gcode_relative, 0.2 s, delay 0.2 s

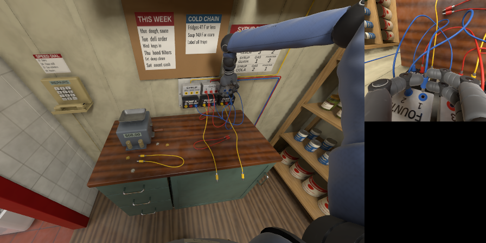R 917 -465 1155, 15 -26 -95, 0 97 -26, 5, tips 0 -15 159, 15 12 160, -15 12 161. Base. Camera 142 -18 1602, 75 -10 -65, -13 -99 0

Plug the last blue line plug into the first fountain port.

G91 G1 X1.6 Y-0.4 Z-0.2 A0.1 B0.5 C0.2 S0.0
